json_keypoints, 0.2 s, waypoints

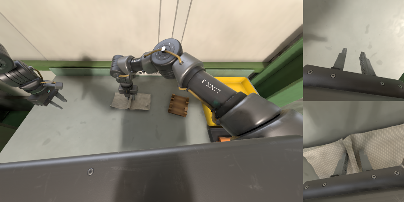R 522 101 14, 1 0 -100, -18 -98 0, 30. L 431 445 143, 0 0 -100, -98 18 0, 35. Base. Head -5 58. Camera 118 -6 604, 53 -5 -85, -9 -100 0
{"right": {"points": [521.8, 101.2, 134.0, 527.1, 125.9, 14.0, 517.8, 76.6, 13.9]}, "left": {"points": [431.1, 444.0, 262.6, 403.9, 449.5, 142.6, 457.9, 439.5, 142.5]}, "base": [0.0, 0.0, 0.000], "head": [-0.089, 1.012]}

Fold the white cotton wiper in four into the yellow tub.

{"right": {"points": [522.6, 100.6, 130.8, 527.4, 125.2, 10.8, 518.1, 76.1, 10.8]}, "left": {"points": [431.7, 444.0, 262.3, 404.4, 449.5, 142.4, 458.4, 439.5, 142.2]}, "head": [-0.090, 1.011]}
